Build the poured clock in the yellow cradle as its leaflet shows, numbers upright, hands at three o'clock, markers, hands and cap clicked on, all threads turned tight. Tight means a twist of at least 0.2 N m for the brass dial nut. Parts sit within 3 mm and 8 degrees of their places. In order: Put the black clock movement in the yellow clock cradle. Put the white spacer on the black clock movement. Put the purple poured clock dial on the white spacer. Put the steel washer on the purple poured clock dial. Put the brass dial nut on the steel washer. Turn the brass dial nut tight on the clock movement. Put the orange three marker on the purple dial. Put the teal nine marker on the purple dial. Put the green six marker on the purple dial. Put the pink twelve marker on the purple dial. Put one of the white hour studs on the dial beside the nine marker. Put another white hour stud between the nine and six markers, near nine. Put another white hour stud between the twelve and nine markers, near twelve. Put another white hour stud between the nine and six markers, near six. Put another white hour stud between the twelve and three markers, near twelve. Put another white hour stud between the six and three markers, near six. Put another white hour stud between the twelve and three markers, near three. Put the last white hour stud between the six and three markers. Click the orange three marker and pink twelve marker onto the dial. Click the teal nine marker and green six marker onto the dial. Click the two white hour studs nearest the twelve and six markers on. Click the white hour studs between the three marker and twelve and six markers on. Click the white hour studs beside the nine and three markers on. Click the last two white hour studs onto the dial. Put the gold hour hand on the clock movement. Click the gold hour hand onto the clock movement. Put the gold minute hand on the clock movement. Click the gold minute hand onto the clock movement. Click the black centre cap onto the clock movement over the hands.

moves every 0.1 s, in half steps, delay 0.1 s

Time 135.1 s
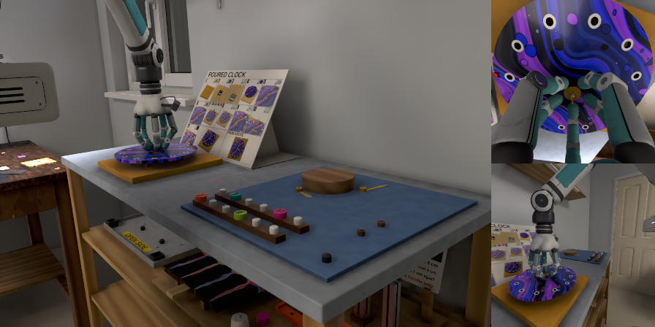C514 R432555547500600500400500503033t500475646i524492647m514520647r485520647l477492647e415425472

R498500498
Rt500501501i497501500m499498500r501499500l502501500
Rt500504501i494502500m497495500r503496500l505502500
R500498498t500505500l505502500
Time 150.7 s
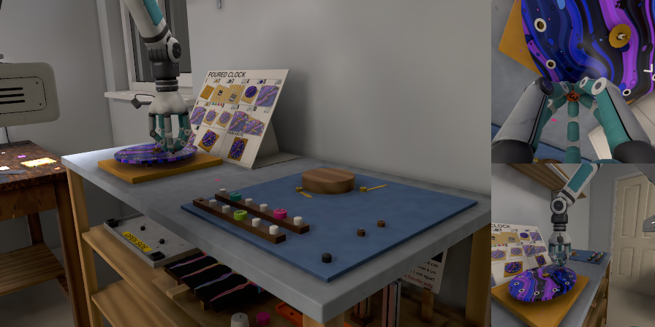C514 R447553528500600500593500536018t500484646i515495646m510514646r489515646l483495646e423415463

R495504495500498498500
R497508495t499509496i492503496m492491494r506488494l513505493
R499508496500500500500
R501506496
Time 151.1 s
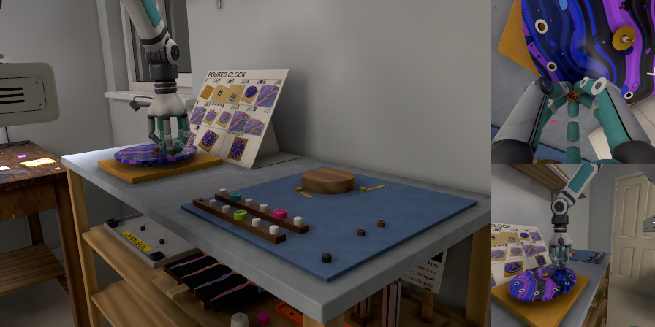C514 R447555528500600500593500536018t500484647i515495646m510514646r489515646l483495646e423416463

R500502498
R500500498
hold
hold
Rt499507497i493503497m494493496r505491495l510504495
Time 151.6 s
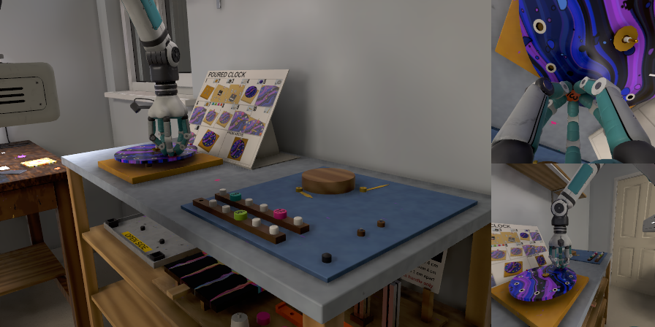C514 R447555528500600500593500536018t500484647i515495646m510514646r489515646l483495646e423416464

R498500498t500502499i498501499m498498499r502497499l504501499
Rt500499500i501500500m500501500r500501500l499500500
hold
R501498496m500500499r499500499l499500499
R501496496t500499500i501500500m501501500r499500500
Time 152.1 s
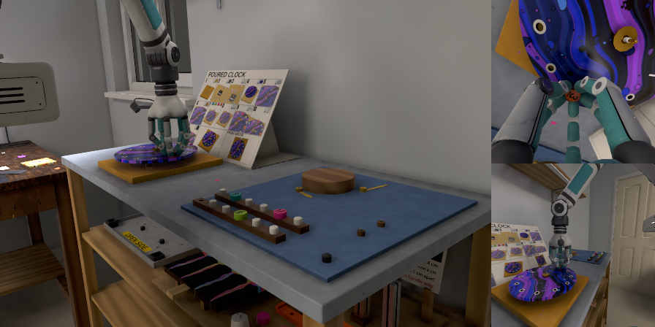C514 R447555528500600500593500536021t500483647i516495647m511515647r489517647l482494647e423416464

R498494498t500497500i503499500m502502500r498502500l497499500
R498492498i501499500m501501500r499501500l499500500
R501486496t500495500i504499500m502503500r498503500l496499501
R503478492t500494499i505498500m503504500r497504500l495498500
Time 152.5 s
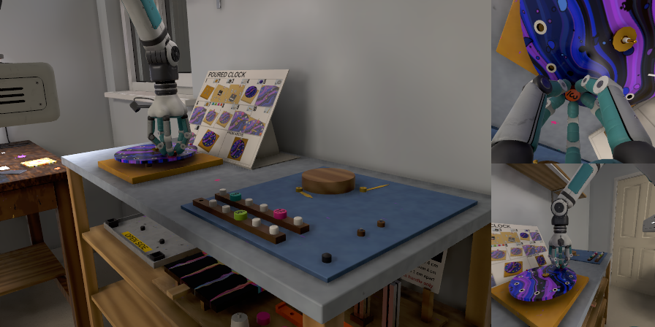C514 R447555528500600500593500536025t500480647i518494646m512517647r487518647l480494646e423416463

R514472474500504500500i505499500r498503500l496499500
R529472448500506500500i504499500r499501500l499499500
R545480420500508500500
R557494400500512500500
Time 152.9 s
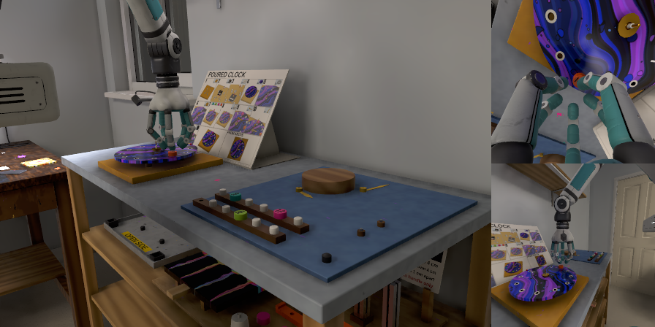C514 R449550524500600500594500534034t500475646i522493646m514520647r485521647l476492646e424411458

R562502391500514500500
R562506391500512500500
R562506391500512500500
R562506391498512500500
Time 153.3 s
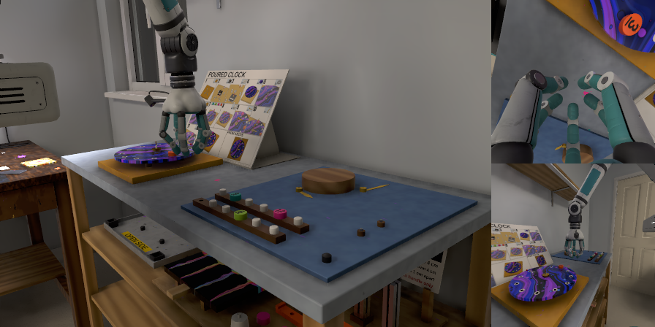C514 R464550499500600501597500525035t500475646i524492646m515521647r485521647l477492647e431405448

R562506393498512500500
R562506393498512500500
R562506391498514498500
R562506394500512498500
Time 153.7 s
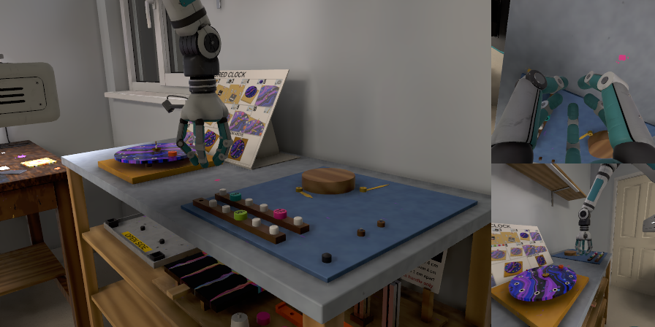C514 R478552475499600500599501516035t500475646i524492646m515521647r485521647l477492647e440402437

R553506407500510500500
R543504422498510500500
R531502446
R519500469498502498500
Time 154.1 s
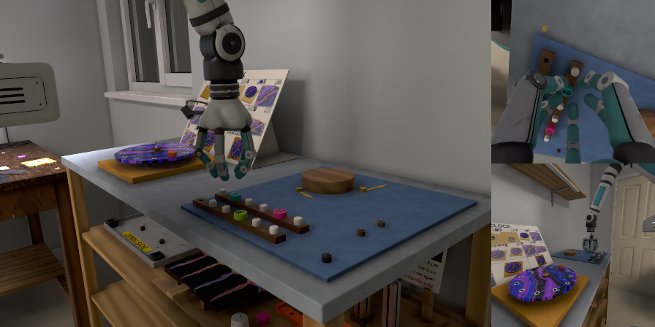C514 R489553455499600500600501507035t500475646i524492646m515521647r485521647l477492647e447402427

R508500485
R501500496500502500500
hold
hold
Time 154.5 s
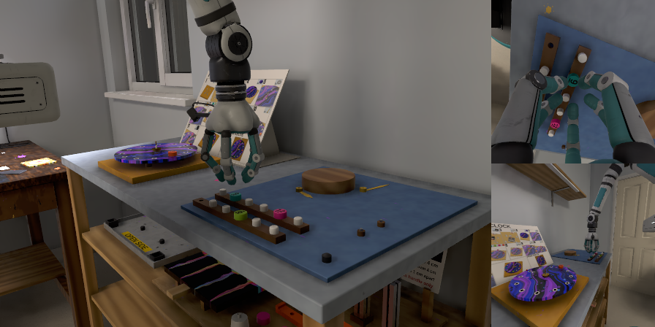C514 R492554451500600500600500505035t500475646i524492646m515521647r485521647l477492647e449402426

R498506500500504500500
R496516499500508498500
R496522499500508498500
R496524499500508500500
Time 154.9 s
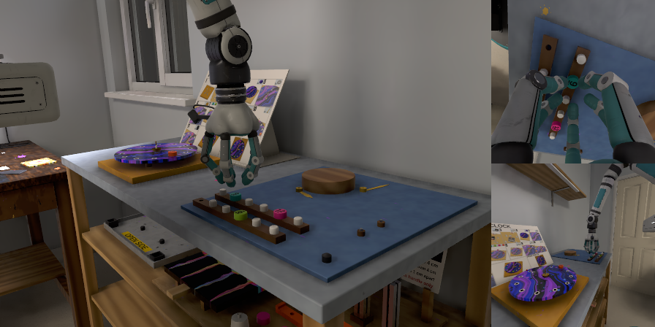C514 R492555451500600500600500502035t500475646i524492646m515521647r485521647l477492647e450403426

R498524500
R498522498t500501500i499500500m499498500r501499500l502501500
R498516498t500504500i496501500m497496500r503496500l505502500
R498512498m497496500
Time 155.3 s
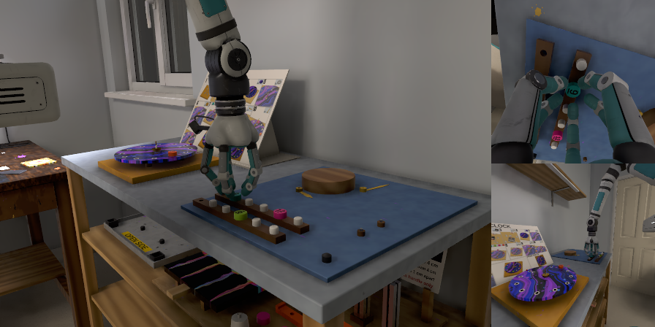C514 R492561451500600500600500499035t500475646i524492646m515520647r485521647l477492647e453407428

Rt500504500i496502500m497496500r503496500l505502500
R500500498t500504500i495502500m497495500r503496500l505502500
Rt500504500m497495500r503496500l505502500
Rt500504501i495501500m496495500r503496500l503501500
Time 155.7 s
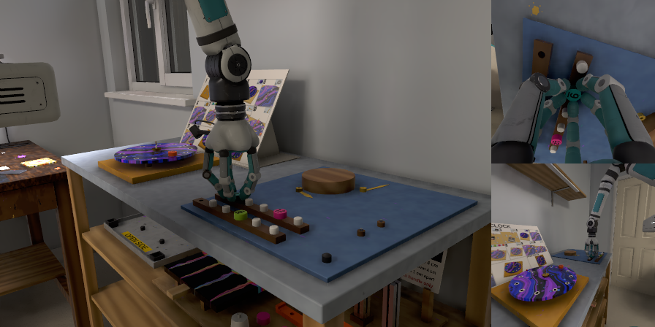C514 R492563451500600500600500499024t500480646i519494647m512516647r488516647l482494647e454408429

Rt500504500i499500500m499500499r501499500l500500499
R498500498t500502499i496501498m496495497r503496498l506502497
R498498498t500505496i491503495m493491494r506492495l511504494
R498488498t500508495i487504493m491487492r508488492l515505492
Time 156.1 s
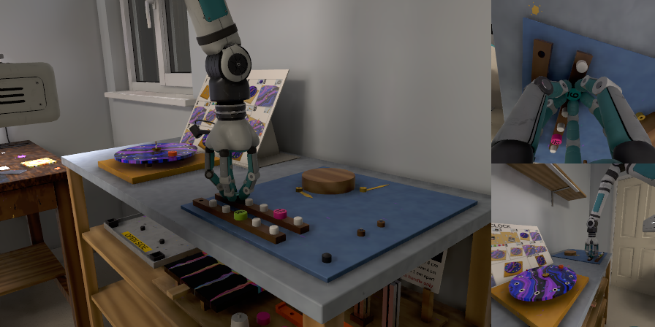C514 R492563451500600500600500499020t500482647i517494647m511515648r489515648l483494647e454408429

R496476501m491488492
R482468523t500507496r507490493
R466466549i488505493l513505493
R451470575m491490493
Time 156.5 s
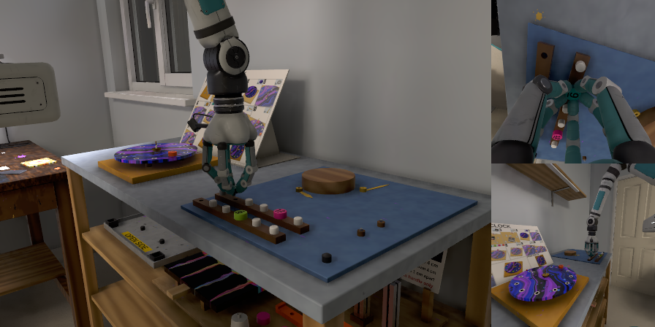C514 R490558453500600500600500499018t500483646i516494647m511513647r490513646l484495647e450405429

R441476592
R435480599
R433482599
R433484599
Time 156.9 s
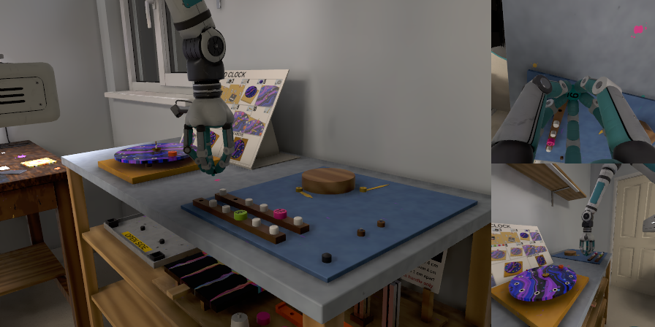C514 R478553473501600499600499499018t500483646i516494646m510513647r490513646l484495647e440402437

R433484599
R433484599
R435484599
R435486599
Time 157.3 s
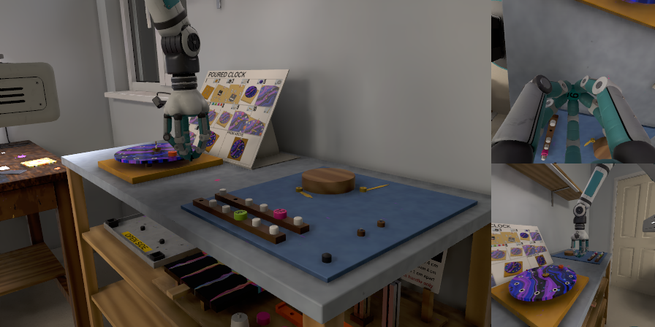C514 R463550496501600499600499499018t500483646i516494646m510513647r490513646l484495647e431403447

R433484599
R434484597
R436484597
R436484597
